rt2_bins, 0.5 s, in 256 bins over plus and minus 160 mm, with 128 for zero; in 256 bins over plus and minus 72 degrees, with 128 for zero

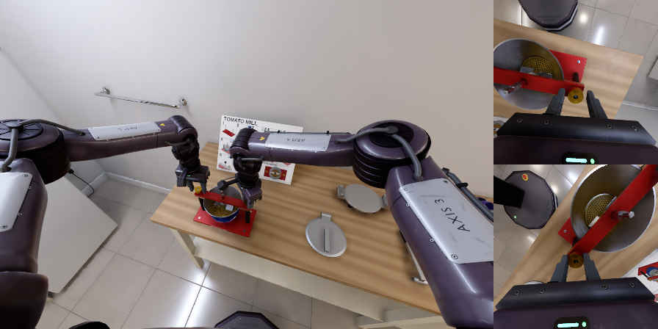R 508 31 164, 0 0 -100, 85 53 0, 28. L 554 235 164, 0 0 -100, 9 100 0, 42. Base. Head 4 45. Camera 139 8 734, 71 5 -71, 7 -100 0

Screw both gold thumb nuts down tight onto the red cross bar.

0 128 128 127 128 128 126 255 128 128 127 128 128 127 158 128 128 128 128 128
